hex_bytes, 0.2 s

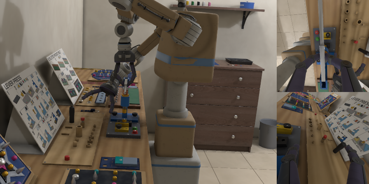R -170 474 1611, -39 44 -81, -91 -35 24, 126, tips 0 -75 146, 0 74 147. L -39 343 1520, 7 100 -2, -100 7 -1, 4, tips 0 10 145, 0 -11 146. Base. Camera 562, 1 24 97, 100 -5 0

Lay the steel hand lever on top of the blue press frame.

8008008008008008000008008008008008008007C880180D800800800FFF800800800800800800800800800
